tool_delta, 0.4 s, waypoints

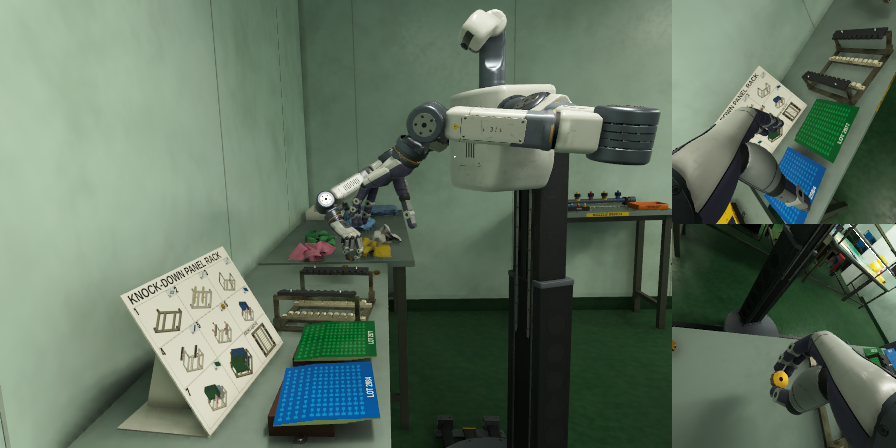R 39 406 1731, 0 100 0, 77 0 -64, 18, tips 15 29 124, 24 62 125, 6 63 124, -9 41 57, -21 40 52. L 97 162 995, 0 100 0, 81 0 -59, 96, tips 15 12 123, 21 -106 124, 4 -106 125, -13 -107 122, -28 -104 102. Base. Camera 1336, -1 16 99, 100 5 0

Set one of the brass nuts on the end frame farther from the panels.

R426579454500499444485t502519494i498490496m500492497r499500499l500501499 L500500500500500500500 B500500500
